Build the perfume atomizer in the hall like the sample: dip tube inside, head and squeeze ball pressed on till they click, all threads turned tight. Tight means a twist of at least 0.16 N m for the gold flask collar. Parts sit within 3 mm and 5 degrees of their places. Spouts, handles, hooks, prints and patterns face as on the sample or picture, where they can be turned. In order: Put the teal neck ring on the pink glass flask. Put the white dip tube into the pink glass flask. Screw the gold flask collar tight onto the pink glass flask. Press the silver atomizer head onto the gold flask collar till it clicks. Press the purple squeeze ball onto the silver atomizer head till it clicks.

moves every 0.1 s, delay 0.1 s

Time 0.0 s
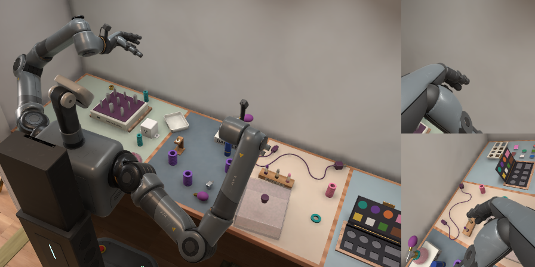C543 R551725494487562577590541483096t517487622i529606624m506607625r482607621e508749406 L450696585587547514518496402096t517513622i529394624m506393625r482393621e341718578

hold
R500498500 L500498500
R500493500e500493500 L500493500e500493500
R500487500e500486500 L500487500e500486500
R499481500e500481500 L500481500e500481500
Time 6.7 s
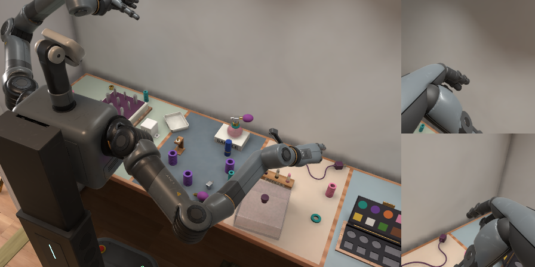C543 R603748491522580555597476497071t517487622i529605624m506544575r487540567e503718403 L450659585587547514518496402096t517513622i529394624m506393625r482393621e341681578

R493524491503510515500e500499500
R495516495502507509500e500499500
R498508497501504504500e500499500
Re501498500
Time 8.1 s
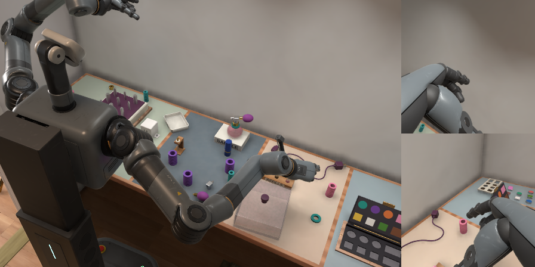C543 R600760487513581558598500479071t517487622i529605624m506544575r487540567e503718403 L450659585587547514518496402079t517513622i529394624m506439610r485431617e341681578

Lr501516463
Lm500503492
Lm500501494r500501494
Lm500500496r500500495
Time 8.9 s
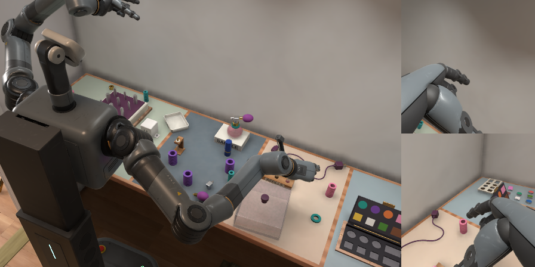C543 R600760487513581558598500479071t517487622i529605624m506544575r487540567e503718403 L451659584588546511516493402071t517513622i529395624m506456575r487460567e341681578

L513507481488509491500e498507501
L514506476484512489500e498512502
L514505471479514486500e498516502
L513502467475514484500e498517502
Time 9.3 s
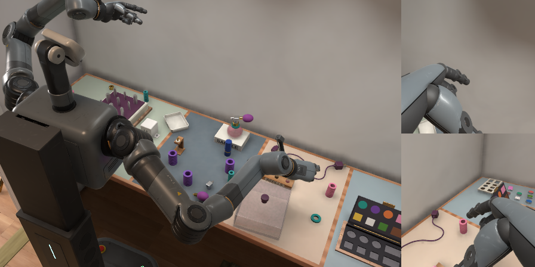C543 R600760487513581558598500479071t517487622i529605624m506544575r487540567e503718403 L456662574594532489498472404071t517513622i529395624m506456575r487460566e341685579

L511498464470515482500e498520502
L507492463464516481500e498524502
L502485464459516480500e497526501
L497477469454516479500e494526499
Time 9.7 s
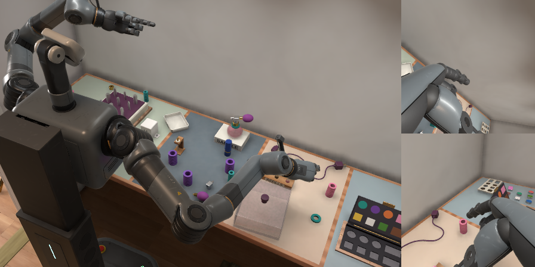C543 R600760487513581558598500479071t517487622i529605624m506544575r487540567e503718403 L460658557592494461467436431071t517513622i529395624m506456575r487460566e340693580

L490470477449515478500e494529498
L484465489444514478500e495532497
L478462504439514478500e493533495
L473462521435514479500e492533493
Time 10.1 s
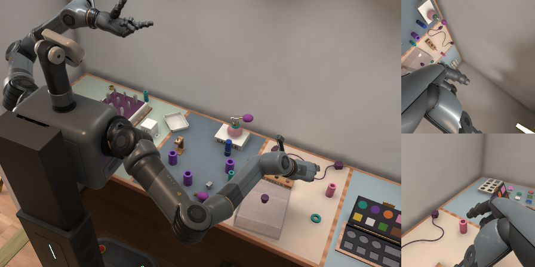C543 R600760487512581558598500479071t517487622i529605624m506544575r487540567e503718403 L455643550573438471435424499071t517513622i529395624m506456575r487460566e338704579

L470467539433514479500e493534491
L468477555431513479500
L467491569429511479500
L467508578429510479500
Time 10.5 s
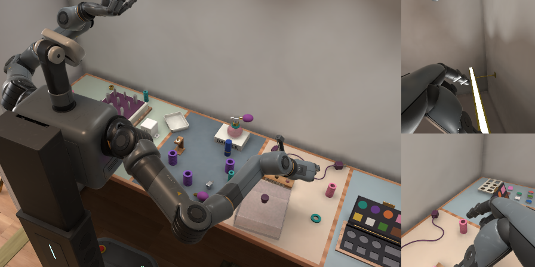C543 R600760487513581558598500479071t517487622i529605624m506544575r487540567e503718403 L441630570550421536427483566071t517513622i529395624m506456575r487460566e334717576

L468526583429508479500
L469545583429506479500e491532482
L470562577431503479500e492531480
L472577567433499480500e492528479
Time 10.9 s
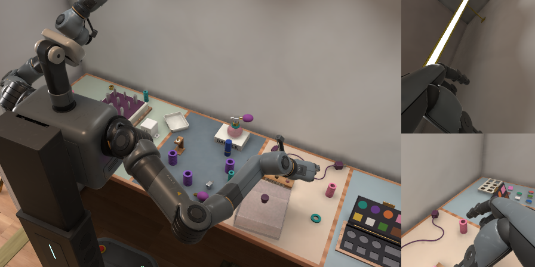C543 R600760487512581558598500479071t517487622i529605624m506544575r487540567e503718403 L427646607541477588443569544071t517513622i529395624m506456575r487460566e329730569

L474587555435496481500e491524479
L475593540439494483500e491522479
L476595525443492485500e490519479
L477594511446490488500e490516479
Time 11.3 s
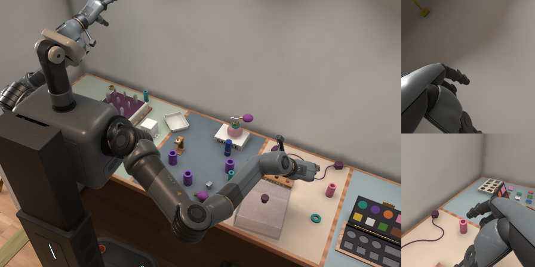C543 R600760487513581558598500479071t517487622i529605624m506544575r487540567e503718403 L416685627540548578466587464071t517513622i529395624m506456575r487460566e325741560

L478588500451489491500e492513481
L480579492457489494500e493511483
L482569487462489498500e494508486
L484559484468490501500e496506489
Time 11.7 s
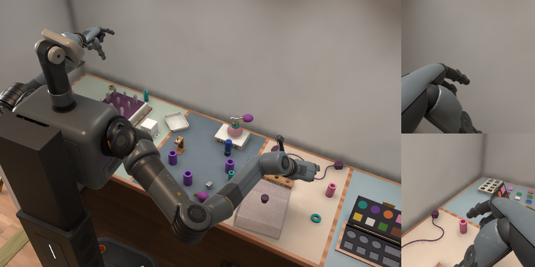C543 R600760487513581558598500479071t517487622i529605624m506544575r487540567e503718403 L407723625540583538486546413071t517513622i529395624m506456575r487460566e321748551

L485549483473492502500e497505491
L487540483478493502500e497504493
L490530485483494503500
L492522488487496503500
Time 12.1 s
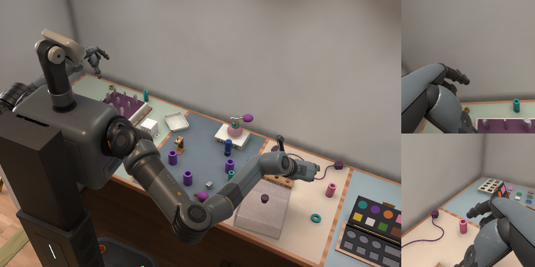C543 R600760487513581558598500479071t517487622i529605624m506544575r487540567e503718403 L400743617536593509497511401071t517513622i529395624m506456575r487460566e319750546

L495514492491498502500
L498507496
L499502499
hold
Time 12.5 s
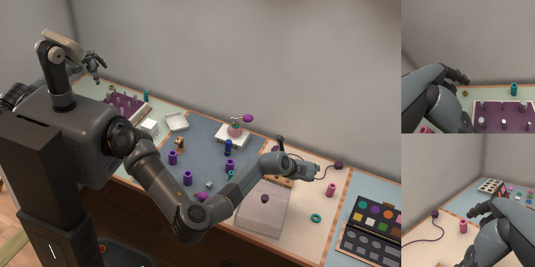C543 R600760487513581558598500479071t517487622i529605624m506544575r487540567e503718403 L399748614534594500500500400071t517513622i529395624m506456575r487460566e319751544

L500499500500500500500
hold
R502503498499499501500t500505501i499490501e499505501 L498503504500498501500t500495501i499510501
R506509492t500510502i499485501e500509503 L493510511500495502500t500490502i499515501
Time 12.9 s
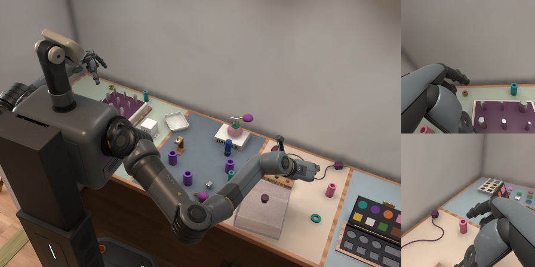C543 R600760487512581558598500479071t517487622i529605624m506544575r487540567e503718403 L399748614534594500500500400070t517513622i529395624m506456575r487460566e319751544

R511517486498498502500t500510501i499485497e500509503 L487518521500492504500t500490501i499515497
R516525480496496503500t500511500i499487490e504502504 L483527530499488507500t500489500i499513490
R520530476496496503500t500511495i499488486e509493505 L483531536499486508500t500489494i499513485
R522532474496496503500t500513488i500496493 L485533540499485508500t500487488i499511488
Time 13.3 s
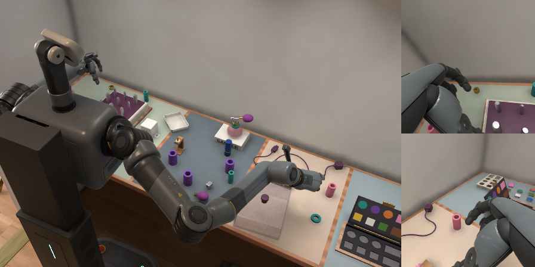C543 R605768480507583555599503484047t517501623i527583618m506544575r487540567e504720404 L392758624526596503514499401046t517499623i527417618m506456575r487460566e320751546

R522533473495496503500t500511487i500498496 L489534541499485508500t500488485i500503494
R522532473495496503500t500509498i500495498m500500499r500500499 L493534542498485508500t500489489i500503499
R521530474495496502500t500497502i500499498r500501500 L498534542498485508500t500496500i500505499m500500499
R519527476496496502500t500501497r500500501 L503533543498485507500t500501500i500502500
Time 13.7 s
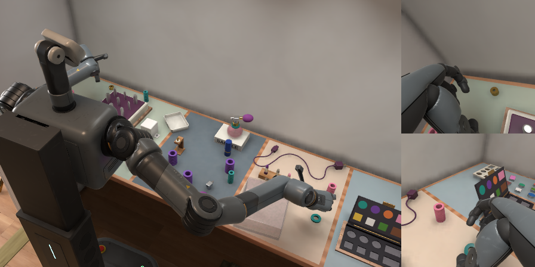C543 R614783468499587549599507489030t517514614i527577611m506544575r487540566e510717409 L388772641514599504535499406027t517484609i527424609m506456575r487460566e327750553

R516523480496497502500t501508496i500494499m500500499r500500499 L507532542497485507500t500500499i500501499
R512517486497498501500t500499497i500500499m500500501r500499500 L510530540497486507500t501491496i500508497m500500498r500500498
R507511491498499501500t500499500i500499499 L511525534498488506500t500501498i500499500m500500501r500500501
Rt499497497i500504500m500500501r500500501 L509518525499491504500t500499499i500498501m500500501r500500501
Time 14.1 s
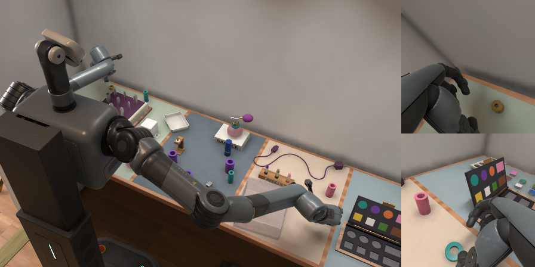C543 R620792461495589545599509493028t518516611i527576610m506544575r487540566e515720415 L391786658503600501554499416020t518480608i526431607m506456574r487460566e345748564

L506511515500494502500r500500501
hold
L501501501
hold
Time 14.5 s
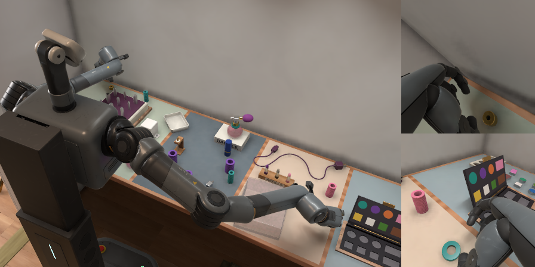C543 R620793460495589545599509493030t517514609i527578610m506544575r487540567e515720416 L393791663500600500560500420023t518481608i526426609m506456575r487460567e356744569

hold
R498509505 L503510499
R496518511 L506520497e505502499
R497523513 L506526497e506503498
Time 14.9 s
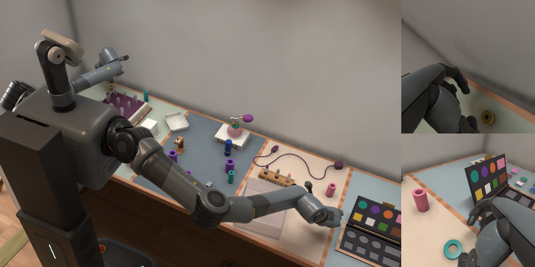C543 R619795462495589545599509494030t517514608i527578610m506544575r487540567e515721417 L393794663500600500560500420023t518481608i526426609m506456575r487460567e357745568

R498522511 L505525498
R498519508 L503521499
R499513505 L500515500
R499507502 L500507500
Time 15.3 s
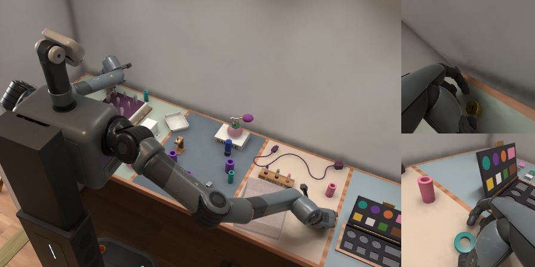C543 R619804466495589545599509494030t517514608i527578610m506544575r487540567e516726420 L395803662500600500560500420023t518481608i526426609m506456575r487460567e359746567

hold
hold
hold
R500501500t501502499i500498499 L500501499t500497500i500503500
R499501501t501505499i500495499 Lt500495500i500505500
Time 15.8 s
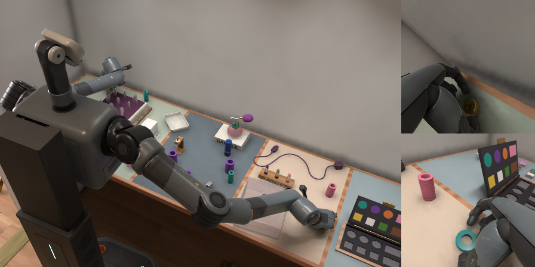C543 R618805467495589545599509494030t517514608i527578610m506544575r487540567e516728421 L395804662500600500559500420023t518481608i526426609m506456575r487460567e360746567

Rt500504499 L501501499
Rt500505500i500495500 Li500505500
Ri500495500 L500500500t500498500i500505500
Rt500503500i500495500 Li500505500
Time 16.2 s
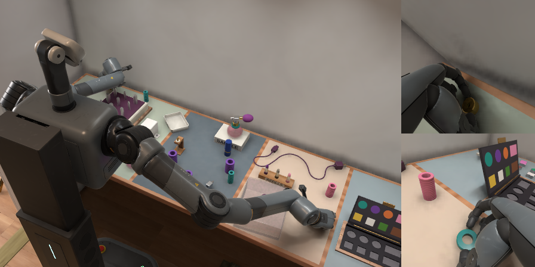C543 R618805467495589545599509494022t517520608i526573609m506544575r487540567e516728421 L396805662500600500559500420015t518476608i526433609m506456575r487460567e360747567

Rt500502500i500495500 Lt500498500i500505500
Rt500502500i500495500 Lt500497500i500505500
Rt500498500i500499500 Li500500501
Rt500503499i500496498m500500498r500500498 Lt500497499i500503499m500500499r500500499
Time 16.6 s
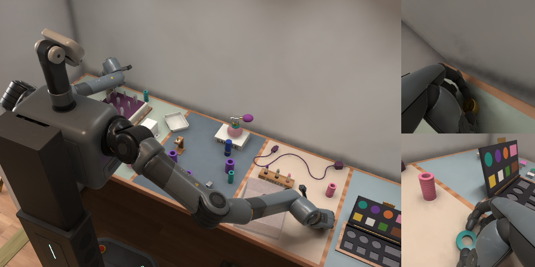C543 R618805467495589545599509494019t517521608i526568610m506544575r487540567e516728421 L396805662500600500559500420011t518475608i525437609m506456575r487460567e360746567

R500498500t501508497i500493496m500500497r500500497 L500498500t501493497i500507496m500500497r500500497
R499488501t501511497i499491496m500500497r500500497 L499489500t501491496i499510494
R498475502m500500497r500500497 L497479499500502499500m500500497r500500497
R494461504t501511497i499488495m500500497r500500497e497473483 L485475494502508496500t501489496i499512494m500500497r500500497
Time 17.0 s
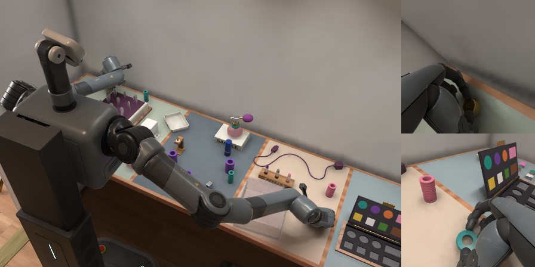C543 R618802467495589545599509494018t517522608i526569609m506544572r487540564e516727420 L396802662500600500559500419009t517473607i525438609m506456572r487460564e359746567

R487453509500498500500m500500497r500500497e493467479 L471477487504514493500m500500497r500500497
R477454516500494500500t502511496m500500497r500500497e490471479 L462483480504517492500m500500497r500500497
R470459521500490500500e489475481 L463488475504517492500m500500497r500500497
R466468526500486499500m500500497r500501497e486491483 L467490471503517492500
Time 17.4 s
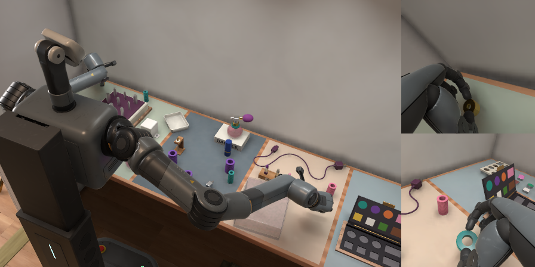C543 R611783472493589544600508499018t516522608i526568609m506544568r487540560e513715412 L384793656510599504542500409009t517473608i525438609m506456568r487460560e339749560

R463475529501483500500e484504485 L471490468502517492500m500500497r500499498
R460480529501482500500m500500497r500501498e484514488 L475489465502517491500
R458483530500482500500e486515491 L478489462502517491500
R457485531500482499500m500501498r500501499e489517495 L483487460501517491500m500499498r500499498
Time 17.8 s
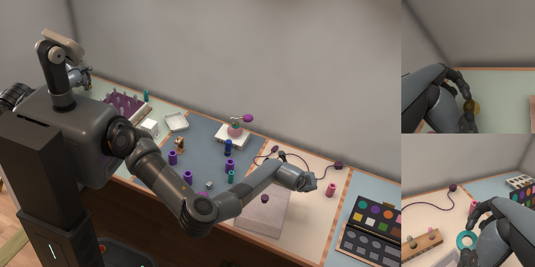C543 R595772484484589542597507522018t517522608i526568609m506544565r487541558e507714406 L372788642523597505518500402009t517473608i525438609m506456565r487459558e315748544

R457488532501481500500e492512497 L488487459500517491500
R458491532501481500500e496504498 L493487459499517491500
R458493532501482500500e500500500 L497486459499517491500
R457493532501482500500e502498501 L502486460498517490500
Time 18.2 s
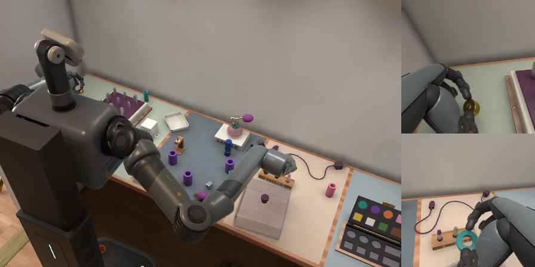C543 R576767497475590537588506547018t517522608i526568609m506545564r487542557e504719404 L368782624535594498493500400009t517473608i525438609m506455564r486458556e300739528

R456493532501482500500 L506487460498517490500
R456495532500482500500 L510487461497517491500
R456495533501482500500 L513487462497517491500
R457496533501482500500e511495508 L516488465496516492500
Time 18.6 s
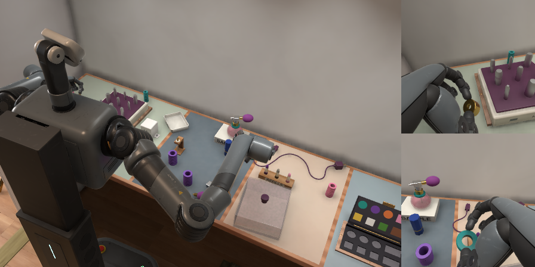C543 R557765511466590529572505569018t517522608i526568609m506545564r487542557e505718405 L372775606545588485468500405009t517473608i525438609m506455564r486458556e292730517

R457496532501482500500 L516490469496514493500
R456497532501482500500 L513492477497511494500
R456497533501482500500 L509494485497508495500
R456497533501483500500 L505498493
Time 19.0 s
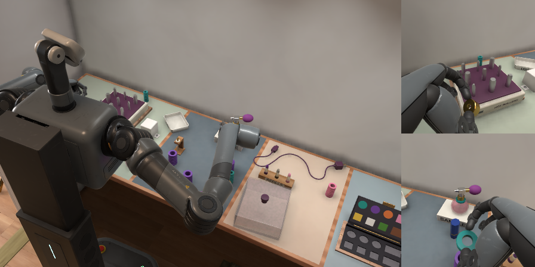C543 R538763525460589521552503586018t517522608i526568609m506545564r487542557e510716409 L378771594549583473451501413009t517473608i525438609m506455564r486458556e291728513

R457498532501483500500e521489523
R456498532501482500500 L500500500500501500500
R456498533501482500500
R457499533501483500500
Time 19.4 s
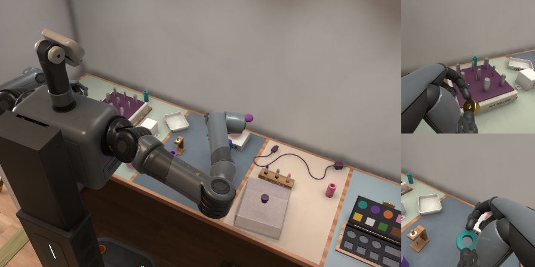C543 R519762539457589510527502596018t517522608i526568609m506545564r487542557e519712419 L379771593549582470448500414009t517473608i525438609m506455564r486458556e291729513

R458500532501483500500
R458500532501483501500 Lt503489495r500499500
R458500533502484501500
R457502534502486501500
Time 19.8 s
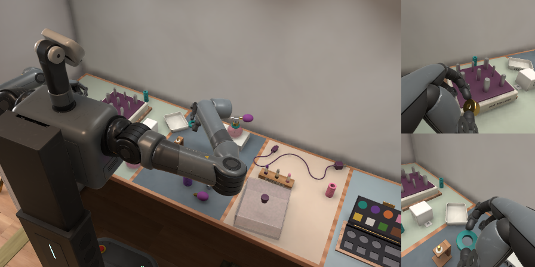C543 R500762552455589499501502600018t517522608i526568609m506545564r487542557e529709436 L379771593549582470448500414009t517473608i525438609m506455564r486457556e291729513

R456503533501489500500
R458506531501494500500
R463509527
R474513519
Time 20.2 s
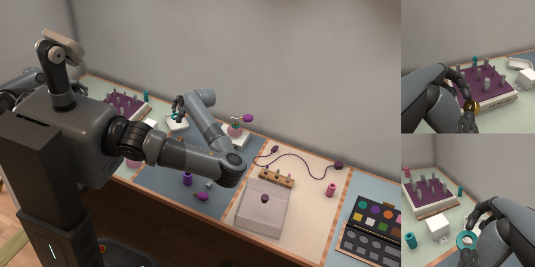C543 R482764566455589494487501599018t517522608i526568609m506545564r487542557e531723455 L379771593549582470448500414009t517473608i525438609m506455564r486457556e291729513

R485514510
R494509503
R499503500
R501500500
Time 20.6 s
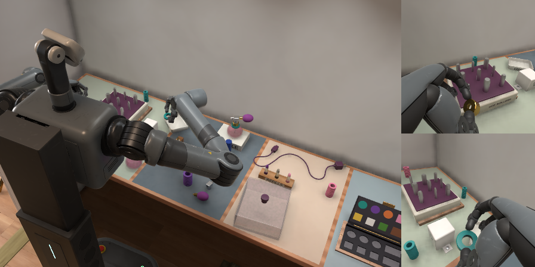C543 R476769570455589494488500599018t517522608i526568609m506545564r487542557e529730462 L379771593549582470448500414009t517473608i525438609m506455564r486457556e291729513

hold
hold
hold
B496500497
B485500490
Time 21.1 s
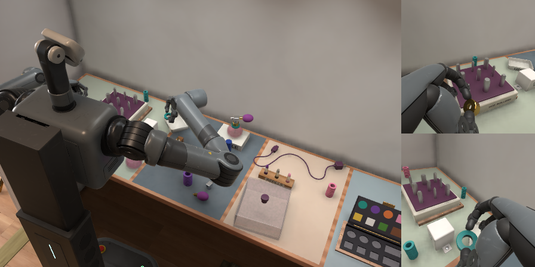C543 R476769570455589495488500599018t517522608i526568609m506545564r487542557e529730462 L379771593549582470448500414009t517473608i525438609m506455564r486457556e291729513

B470501479
B456501469
R499497494t503512495r500501499 L499497495 B447502463
B444502462
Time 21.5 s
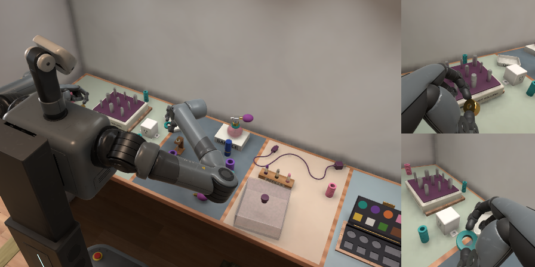C543 R477769552455589497494500600018t517522608i526568609m506545564r487542557e523730445 L381771582547582467443500418009t517473608i525438609m506455564r486457556e289729509

B446502463
B453501469
B465501478
B481500488
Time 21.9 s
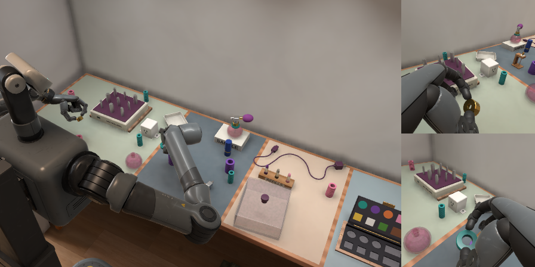C543 R475769523455589503505500600018t518522608i526569610m506545564r486543556e510730411 L383771563544582462435500424009t517473608i525438609m506455564r486457556e284729501

R501502503 L501501503
hold
L501502503
hold
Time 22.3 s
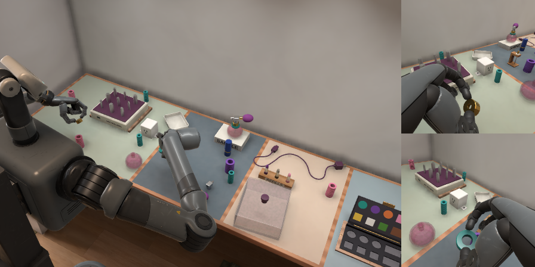C543 R475769521455589503506500600018t518522608i526569610m506545564r486543556e506730404 L383771562543582462434500425009t517473608i525438609m506455564r486457556e282729499

hold
hold
hold
hold
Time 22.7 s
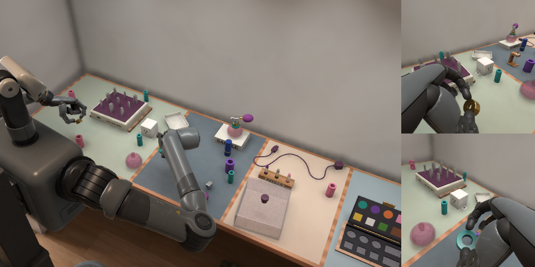C543 R474769520455589503506500600018t518522608i526569610m506545564r486543556e507730405 L383771561543582462434500425009t517473608i525438609m506455564r486457556e282729499

R499493501500497500500
R496486501500494500500
R489491504499489500500
R482502508498484500500
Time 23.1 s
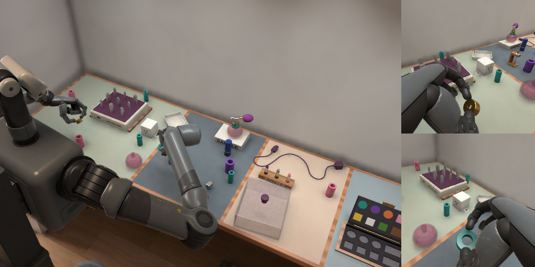C543 R474765521455589500500500600018t518522608i526569610m506545564r486543556e507729406 L383771561543582462434500425009t517473608i525438609m506455564r486457556e282729499

R478510510498481500500
R478512509498481500500
R478512508499481500500
R478511508499481499500
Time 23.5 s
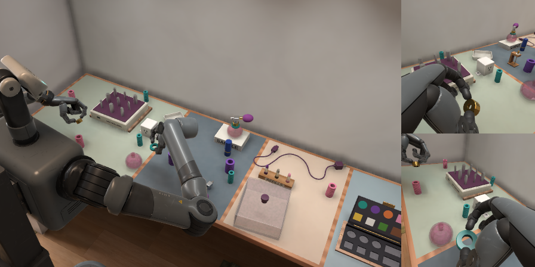C543 R464770524457589485473503596018t518522608i526569610m506545564r486543556e507732418 L383771561543582462434500425009t517473608i525438609m506455564r486457556e282729499

R478511508499482499500
R478511509499482499500
R478510509499482499500
R477509509499482499500
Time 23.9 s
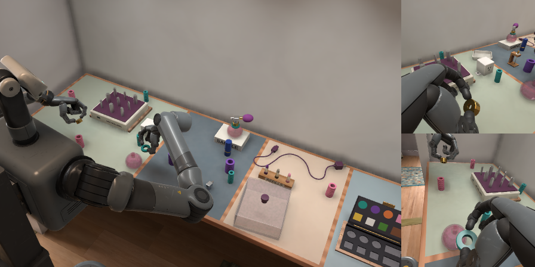C543 R455775527464589473448505585018t518522608i526569610m506545564r486543556e505735431 L383771561543582462434500425009t517473608i525438609m506455564r486457556e282729499

R477509509499481499500
R478510508499482499500
R480512507499483499500
R484514506499484499500
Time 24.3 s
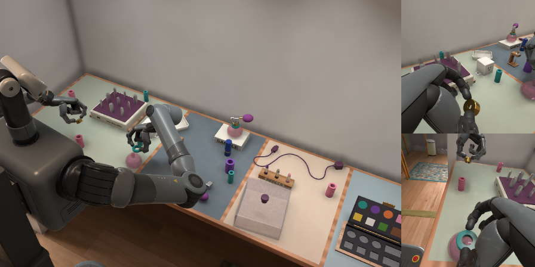C543 R446779531475589462427508567018t518522608i526569610m506545564r486543556e500737445 L383771561543582462434500425009t517473608i525438609m506455564r486457556e282729499

R490514504499488499500
R496512501500493499500
R499506500
R500502500
